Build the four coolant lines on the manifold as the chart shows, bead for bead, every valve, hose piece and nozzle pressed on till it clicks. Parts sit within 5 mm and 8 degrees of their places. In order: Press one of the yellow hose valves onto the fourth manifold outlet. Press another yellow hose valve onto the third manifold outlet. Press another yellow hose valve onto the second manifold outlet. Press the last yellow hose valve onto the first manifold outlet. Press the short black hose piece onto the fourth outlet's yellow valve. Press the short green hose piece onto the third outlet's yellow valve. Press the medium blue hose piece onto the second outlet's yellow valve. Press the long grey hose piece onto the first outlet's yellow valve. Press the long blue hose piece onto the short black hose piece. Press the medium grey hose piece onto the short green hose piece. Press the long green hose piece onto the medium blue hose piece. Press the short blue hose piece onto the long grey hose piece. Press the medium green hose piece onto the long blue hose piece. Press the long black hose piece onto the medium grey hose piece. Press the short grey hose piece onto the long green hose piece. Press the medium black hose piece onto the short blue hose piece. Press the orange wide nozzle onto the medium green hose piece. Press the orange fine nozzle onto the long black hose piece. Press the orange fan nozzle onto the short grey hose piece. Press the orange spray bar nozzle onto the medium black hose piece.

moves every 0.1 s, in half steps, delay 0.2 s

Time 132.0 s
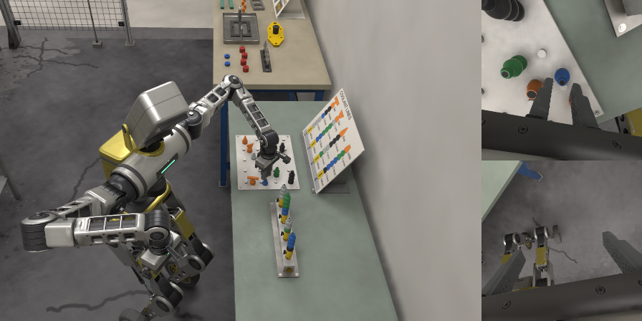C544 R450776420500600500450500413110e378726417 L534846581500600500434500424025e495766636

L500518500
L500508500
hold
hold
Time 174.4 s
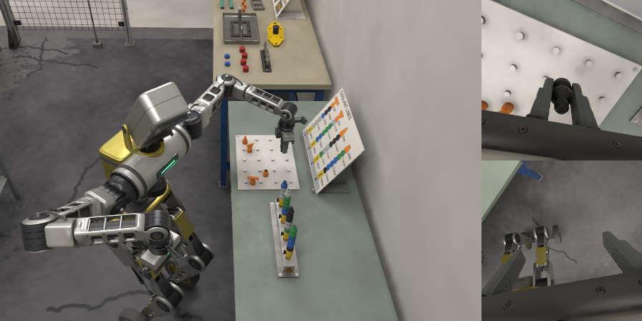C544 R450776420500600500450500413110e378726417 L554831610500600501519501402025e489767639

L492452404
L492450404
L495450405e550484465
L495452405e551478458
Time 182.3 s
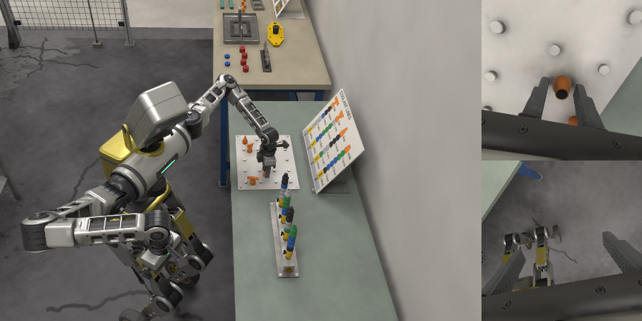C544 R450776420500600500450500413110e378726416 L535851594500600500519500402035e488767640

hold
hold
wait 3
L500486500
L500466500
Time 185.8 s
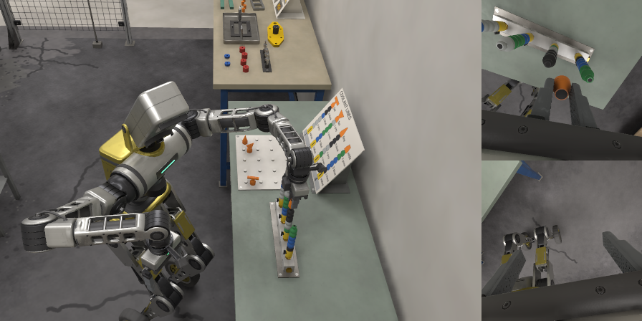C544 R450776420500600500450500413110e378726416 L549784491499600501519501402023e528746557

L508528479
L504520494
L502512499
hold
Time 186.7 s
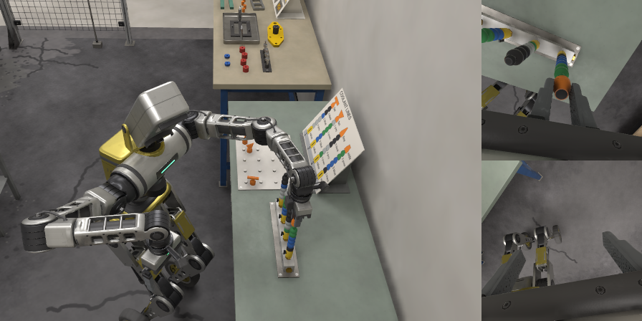C544 R450776420500600500450500413110e378726416 L551791480500600500519500402023e525749546

L502522499
L500520500
L501522502501500502500
L501528502
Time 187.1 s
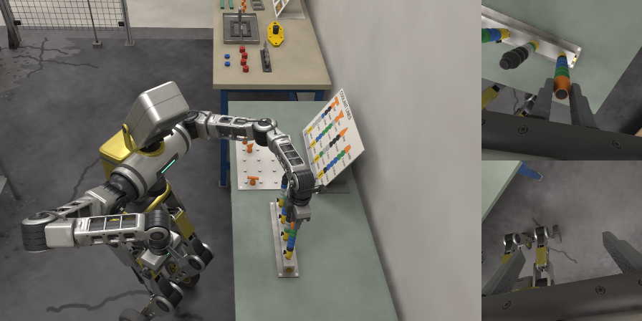C544 R450776420500600500450500413110e378726416 L551796480500600500519500402023e526751547

L503534501504500503500
L503534501
hold
hold
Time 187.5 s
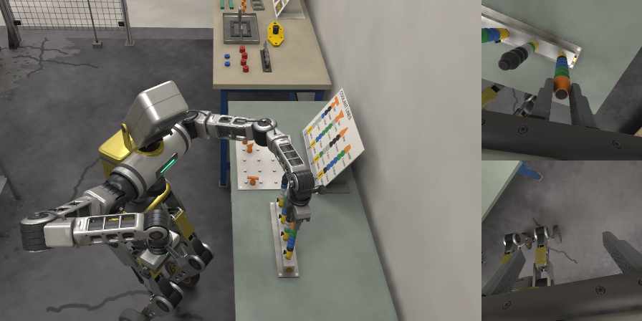C544 R450776420500600500450500413110e378726416 L551796480500600500519500402023e526751547

L500518500501500502500
L499504498500500500500
L499500498
L497498499
hold
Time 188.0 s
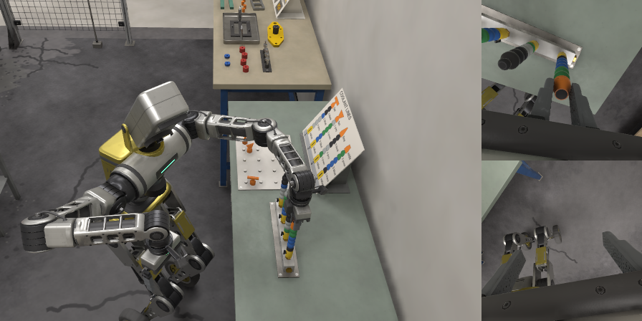C544 R450776420500600500450500413110e378726416 L551796480500600501519501402023e526751547

L500498500
hold
hold
L500498500500500500511
L500500500
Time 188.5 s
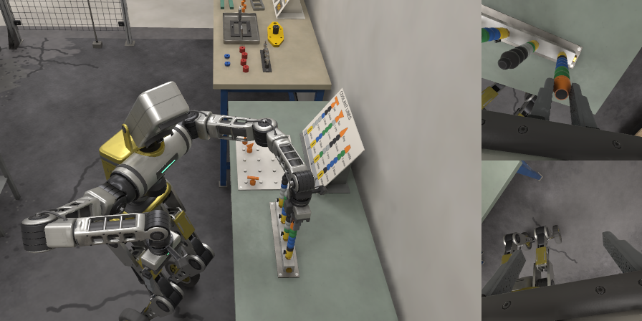C544 R450776420500600500450500413110e378726416 L551796480500600501519501402023e526751547

hold
hold
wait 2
L500486500
L501470502
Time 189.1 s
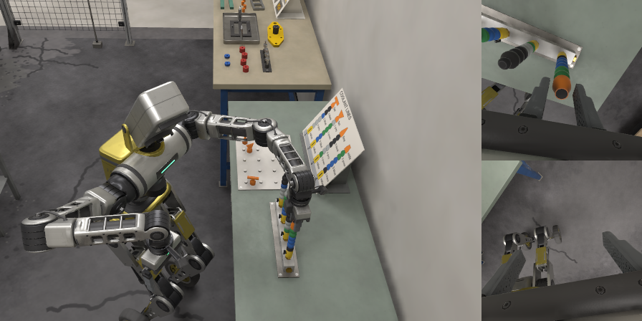C544 R450776420500600500450500413110e378726416 L551796480500600501519501402034e526751547

L498450510
L494440525
L487450553e508466554
L481472576e513478589
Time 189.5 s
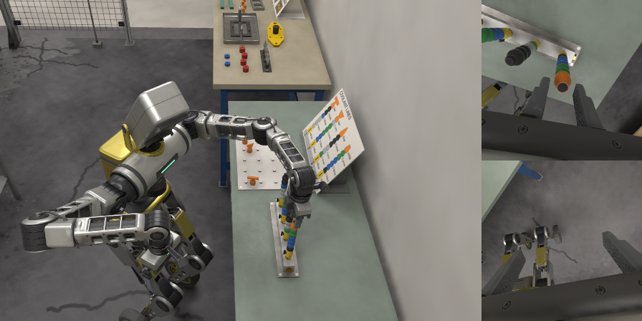C544 R450776420500600500450500413110e378726416 L550790481500600501519501402034e525748547

L478498594e518500607
L477516600
L476528602
L474534603
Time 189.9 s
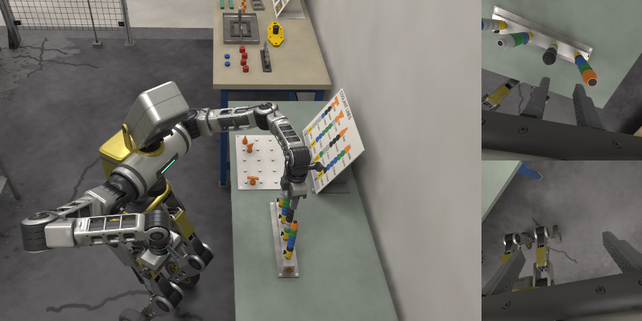C544 R450776420500600500450500413110e378726416 L547784496500600500519500402034e528744564

L474536603
L475536601
L475536601
L476536602
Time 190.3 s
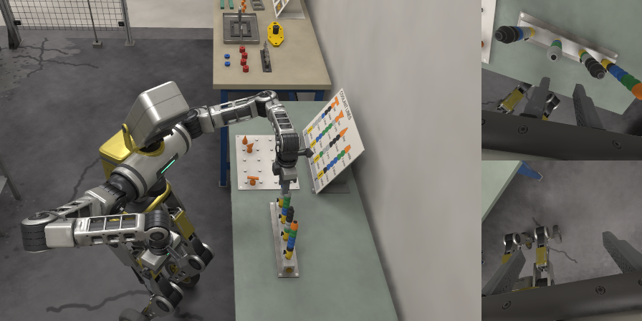C544 R450776420500600500450500413110e378726416 L541791520501600500519500402034e527750592

L477536602
L477536600
L475536601
L475534601
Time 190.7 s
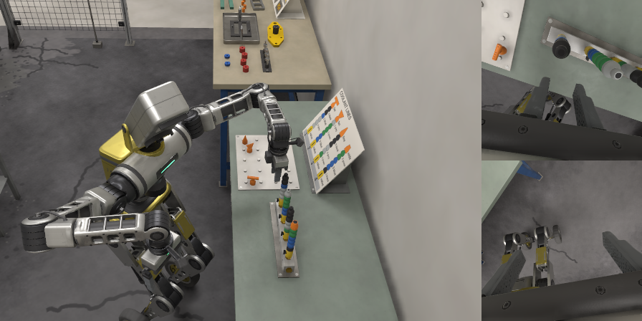C544 R450776420500600500450500413110e378726416 L537797539500600500519500402034e521755609

L475534601
L477534600
L477534600
L475534601
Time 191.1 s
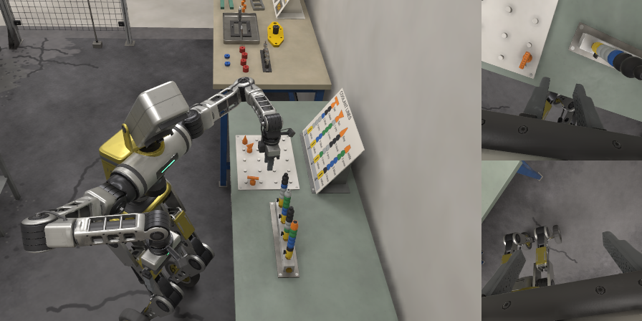C544 R450776420500600500450500413110e378726416 L532805561500600500519500402034e507762628

L475534601e396530547
L477534600
L478534599
L476534602
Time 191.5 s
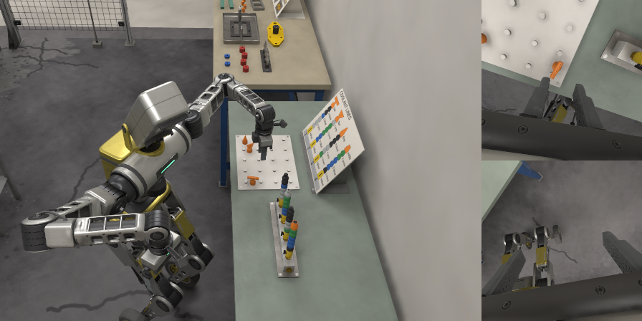C544 R450776420500600500450500413110e378726416 L527812583500600500519500402034e485767641

L475534601
L477534600e410514505
L477532600
L477534600
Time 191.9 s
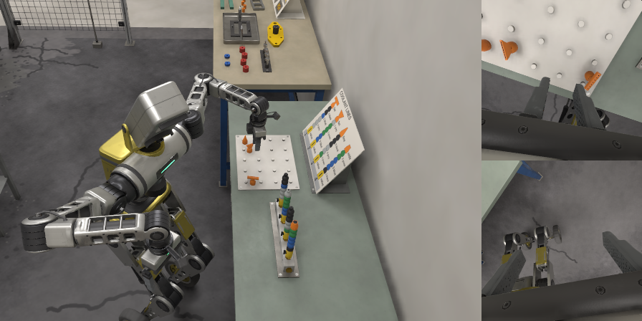C544 R450776420500600500450500413110e378726416 L522820605500600500519500402034e463771646

L477536600
L476536598e450506493
L479536590e459510493
L482536579e475508494
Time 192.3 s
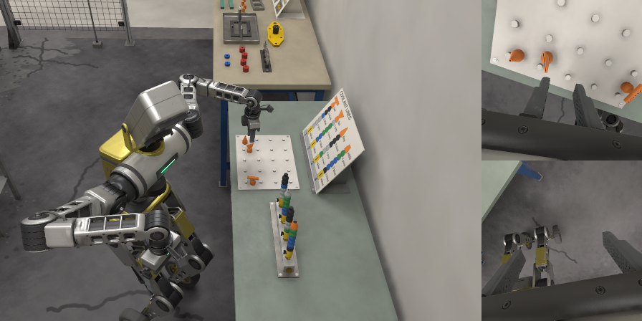C544 R450776420500600500450500413110e378726416 L517828629500600500519500402034e445773645

L485534562e485504496
L488530545e489508496
L493524528e495506498
L497518512
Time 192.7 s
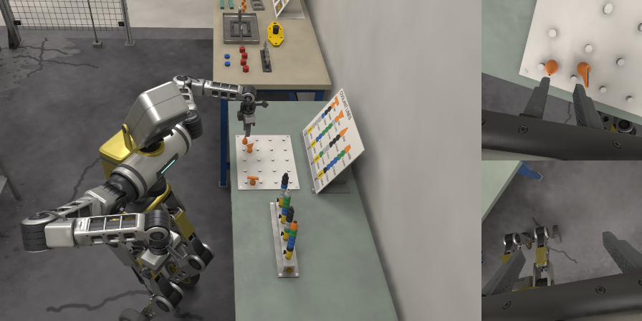C544 R450776420500600500450500413110e378726416 L513835644500600500519500402034e442774644

L500510504
hold
hold
hold
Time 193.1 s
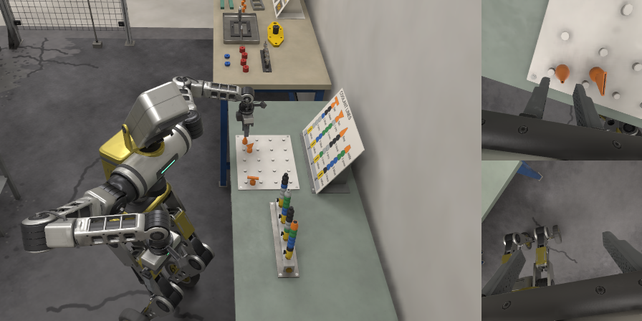C544 R450776420500600500450500413110e378726416 L513839647500600500519500402034e441775644

L500512500
L502526499
L502538499
L500542500
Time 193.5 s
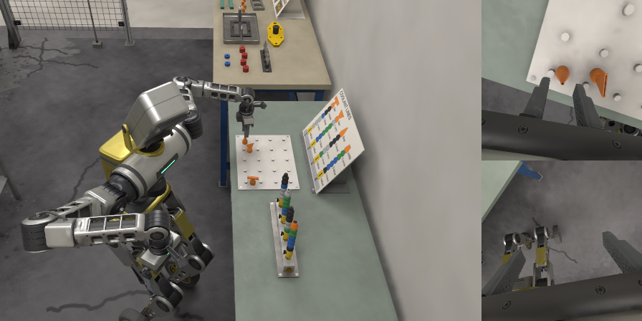C544 R450776420500600500450500413110e378726416 L513842647500600500519500402034e442775644

L500538500e504514498
L500530500e504514498
L500520500e502508499
L500512500
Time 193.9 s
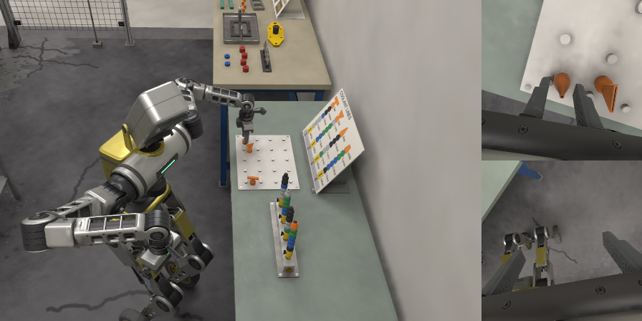C544 R450776420500600500450500413110e378726416 L513850647500600500519500402034e443777644

hold
hold
L500500500500500500466
hold
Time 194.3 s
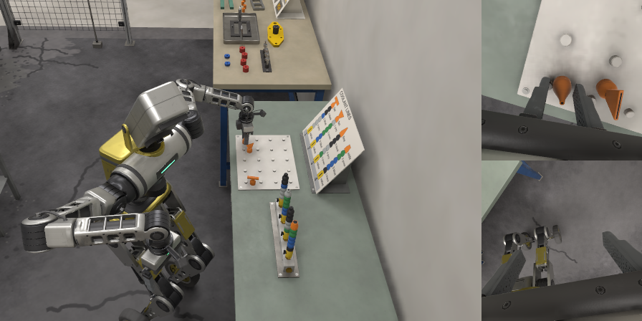C544 R450776420500600500450500413110e378726416 L513852647500600500519500402034e443778644

hold
hold
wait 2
L500486500
L501470497
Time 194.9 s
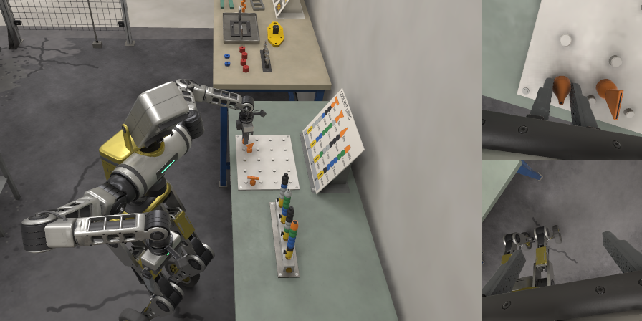C544 R450776420500600500450500413110e378726416 L513852647500600500519500402024e443778644

L502450486
L507438472e498490501
L514436447500498500500
L521442423
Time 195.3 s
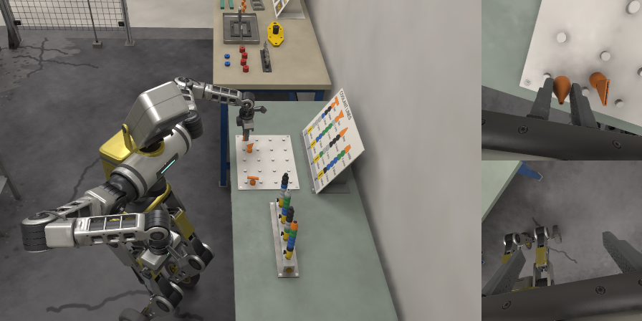C544 R450776420500600500450500413110e378726416 L513842644500600500519500402024e442775644

L524448411
L524452407e545494507
L525456404e552502506
L528458405500498500500
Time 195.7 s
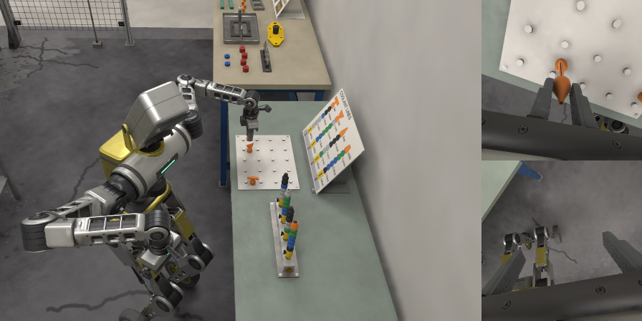C544 R450776420500600500450500413110e378726416 L518830626500600501520501402024e448773645

L526458406
L525458404498498501500
L525458404
L527458403e597492485
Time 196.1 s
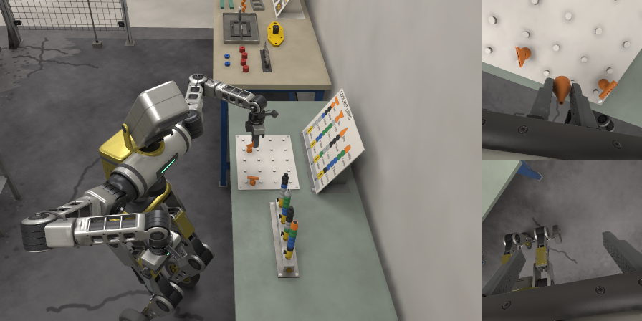C544 R450776420500600500450500413110e378726416 L523821606500600501521501402024e464771646

L526458406
L526458406500498500500
L525458404
L525458404
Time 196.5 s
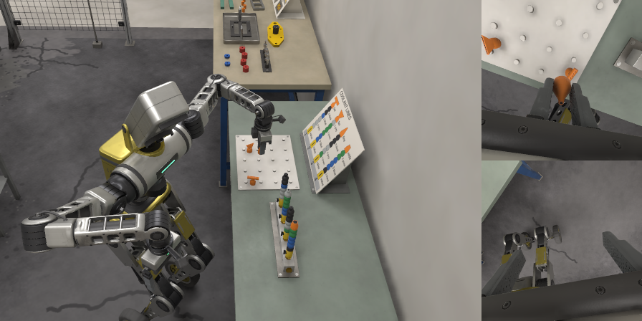C544 R450776420500600500450500413110e378726416 L529811585500600501522501402024e485768641

L525458404497498499500
L525458404
L526458406
L528458405
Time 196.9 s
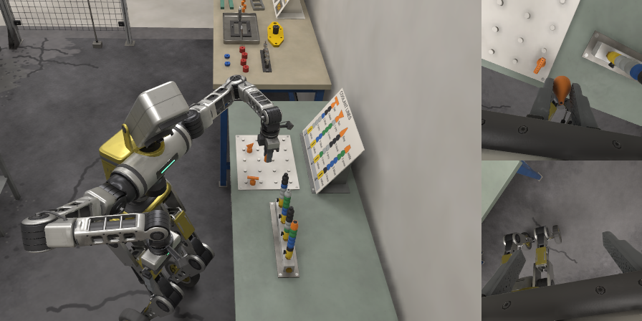C544 R450776420500600500450500413110e378726416 L534802564500600500523500403024e505761629

L525458404500498500500
L525458404e555458416
L526458406e547462413
L526456406e539464410
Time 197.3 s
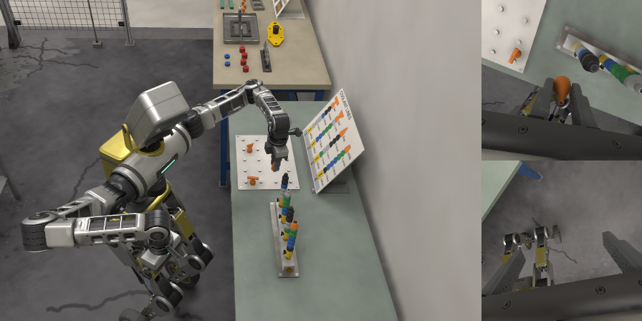C544 R450776420500600500450500413110e378726416 L539793543500600501524501403024e520754610

L525458404499498498500
L525460404
L526468401
L527480403
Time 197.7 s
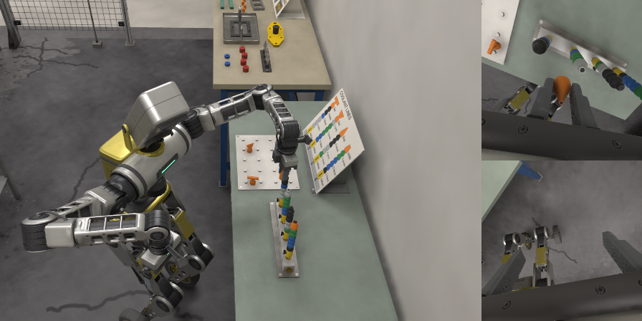C544 R450776420500600500450500413110e378726417 L544784522500600501525501403024e527746590

L523502414
L520524431498498501500
L514542456
L509546478
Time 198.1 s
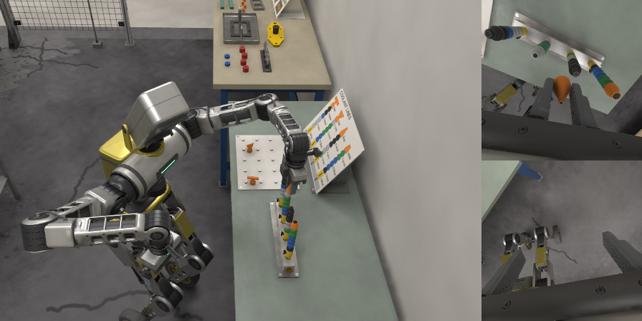C544 R450776420500600500450500413110e378726417 L549783504500600501525501403024e529745571

L503536492499500498500
L501524497
hold
L500504500
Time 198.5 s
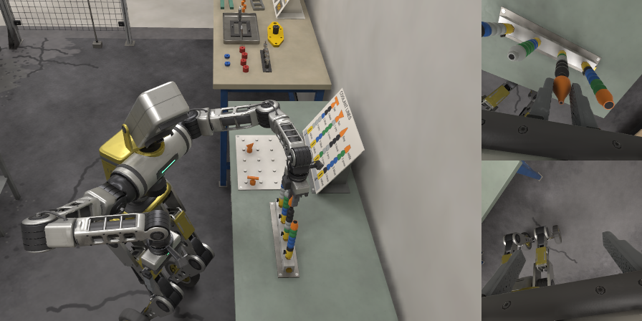C544 R450776420500600500450500413110e378726416 L550791501500600500526500403024e530748569

hold
hold
L498512501
L498522501
L500526500
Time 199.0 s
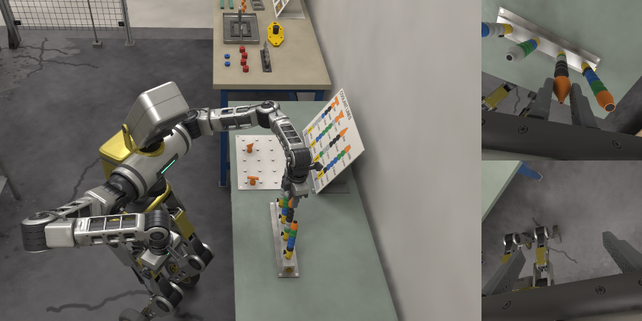C544 R450776420500600500450500413110e378726416 L550792501500600500526500403024e530749569

L501522502
L501520502
L501522502501500502500
L503528501
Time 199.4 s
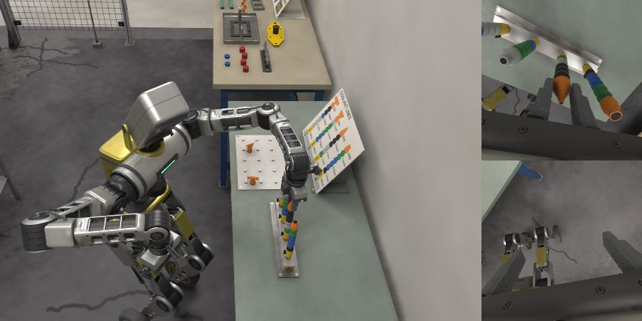C544 R450776420500600500450500413110e378726416 L550796501500600500526500403024e530750569

L504534503504500503500
hold
hold
hold
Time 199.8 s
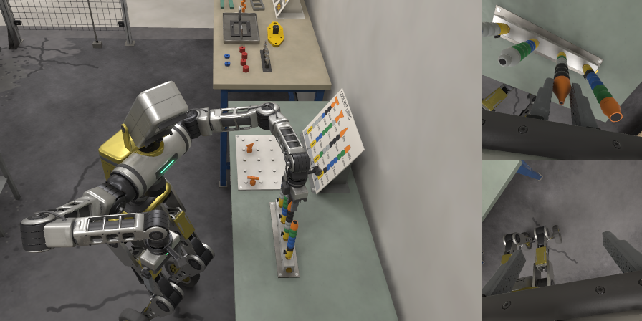C544 R450776420500600500450500413110e378726416 L550797501500600500526500403024e530751569

L501518502501500502500
L498504501500500500500
L500500500
L500498500
hold
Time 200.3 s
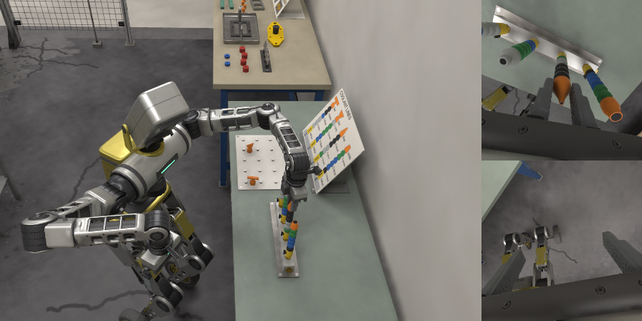C544 R450776420500600500450500413110e378726416 L550797501500600500526500403024e530751569

hold
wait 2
L500500500500500500511
hold
hold
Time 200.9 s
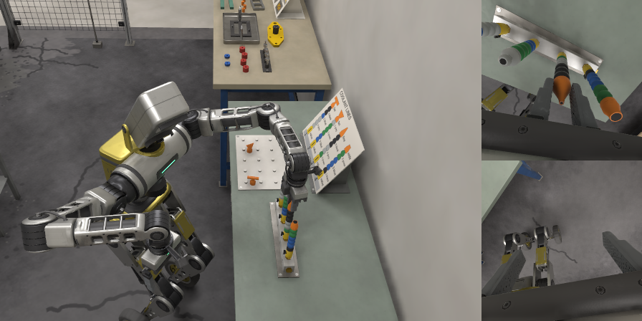C544 R450776420500600500450500413110e378726417 L550797501500600500526500403024e530751569

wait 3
L500486500
L498468501
L497442508500498500500
L494426520
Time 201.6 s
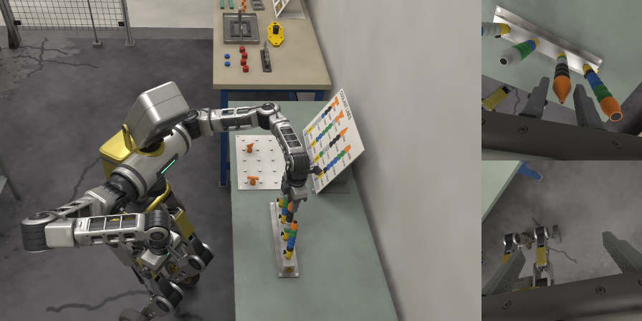C544 R450776420500600500450500413110e378726416 L550794501500600500526500403035e530749569

L488438545500496500500
L483464570
L477492591500496500500
L475516601500496500500
